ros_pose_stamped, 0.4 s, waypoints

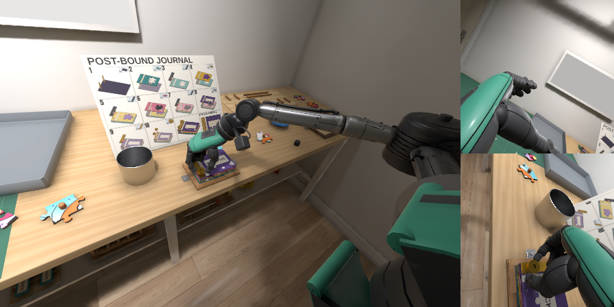R 498 -248 54, -2 0 -100, 57 82 -1, 12, tips 15 28 124, 15 66 125, 6 45 69, -10 42 62, -21 40 56. L 363 393 286, 69 -71 -14, -69 -60 -41, 96, tips 15 12 123, 21 -106 124, 4 -106 125, -13 -107 122, -28 -104 102. Base. Head -37 29. Camera 181 -54 440, 56 -52 -64, -58 -80 15
right_pose: {position: {x: 0.4983, y: -0.2478, z: 0.0540}, orientation: {x: -0.299, y: -0.954, z: 0.002, w: 0.008}}
right_gripper: {position: 0.0125}
right_thumb: {thumb_x: 0.0150, thumb_y: 0.0283, thumb_z: 0.1242}
right_index: {index_x: 0.0148, index_y: 0.0664, index_z: 0.1250}
right_middle: {middle_x: 0.0065, middle_y: 0.0451, middle_z: 0.0690}
right_ring: {ring_x: -0.0100, ring_y: 0.0415, ring_z: 0.0619}
right_little: {little_x: -0.0213, little_y: 0.0402, little_z: 0.0555}
left_pose: {position: {x: 0.3634, y: 0.3930, z: 0.2862}, orientation: {x: 0.619, y: -0.433, z: 0.644, w: 0.119}}
left_gripper: {position: 0.0960}
left_thumb: {thumb_x: 0.0150, thumb_y: 0.0120, thumb_z: 0.1231}
left_index: {index_x: 0.0211, index_y: -0.1056, index_z: 0.1242}
left_middle: {middle_x: 0.0040, middle_y: -0.1062, middle_z: 0.1253}
left_ring: {ring_x: -0.0126, ring_y: -0.1069, ring_z: 0.1215}
left_little: {little_x: -0.0281, little_y: -0.1044, little_z: 0.1022}
base: {forward: 0.0000, left: 0.0000, turn_left: 0.000}
head: {pan: -0.640, tilt: 0.508}

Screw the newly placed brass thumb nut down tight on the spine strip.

right_pose: {position: {x: 0.4984, y: -0.2478, z: 0.0541}, orientation: {x: -0.299, y: -0.954, z: 0.002, w: 0.008}}
right_gripper: {position: 0.0041}
right_thumb: {thumb_x: -0.0020, thumb_y: 0.0348, thumb_z: 0.1243}
right_index: {index_x: 0.0304, index_y: 0.0602, index_z: 0.1252}
right_middle: {middle_x: 0.0064, middle_y: 0.0450, middle_z: 0.0682}
right_ring: {ring_x: -0.0101, ring_y: 0.0415, ring_z: 0.0616}
right_little: {little_x: -0.0213, little_y: 0.0403, little_z: 0.0551}
left_pose: {position: {x: 0.3635, y: 0.3931, z: 0.2860}, orientation: {x: 0.619, y: -0.433, z: 0.644, w: 0.119}}
base: {forward: 0.0000, left: 0.0001, turn_left: 0.000}
